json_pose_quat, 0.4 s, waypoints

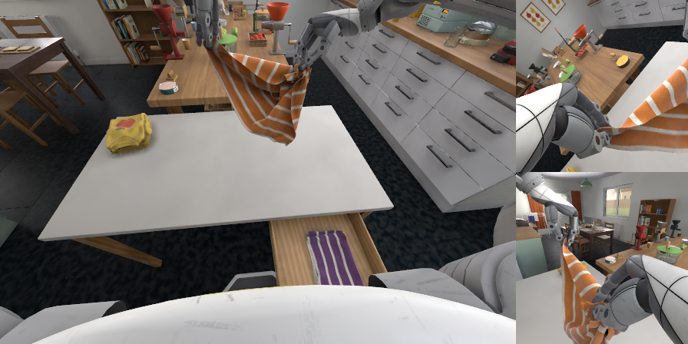R 618 -164 1221, -24 54 -80, 80 58 15, 0, tips 18 46 133, 24 60 135, 6 61 136, -11 55 132. L 653 69 1264, -2 12 -99, -97 25 5, 0, tips 18 -48 132, 26 -59 135, 6 -56 134, -11 -53 132. Base. Camera 130 -8 1414, 60 -5 -80, -9 -100 0
{"right": {"position": [0.618, -0.164, 1.221], "rotation": [0.239, -0.412, -0.856, -0.201], "gripper": 0.000, "thumb": [0.018, 0.046, 0.133], "index": [0.024, 0.060, 0.135], "middle": [0.006, 0.061, 0.136], "ring": [-0.011, 0.055, 0.132]}, "left": {"position": [0.653, 0.069, 1.264], "rotation": [0.026, -0.612, 0.789, 0.053], "gripper": 0.000, "thumb": [0.018, -0.048, 0.132], "index": [0.026, -0.059, 0.135], "middle": [0.006, -0.056, 0.134], "ring": [-0.011, -0.053, 0.132]}, "base": [0.000, 0.000, 0.000]}

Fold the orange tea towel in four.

{"right": {"position": [0.622, -0.160, 1.199], "rotation": [0.264, -0.445, -0.824, -0.231], "thumb": [0.020, 0.064, 0.125], "index": [0.022, 0.047, 0.130], "middle": [0.006, 0.053, 0.132], "ring": [-0.011, 0.054, 0.131]}, "left": {"position": [0.656, 0.067, 1.286], "rotation": [0.116, -0.607, 0.775, 0.134], "thumb": [0.019, -0.064, 0.125], "index": [0.023, -0.047, 0.130], "middle": [0.006, -0.051, 0.132]}}
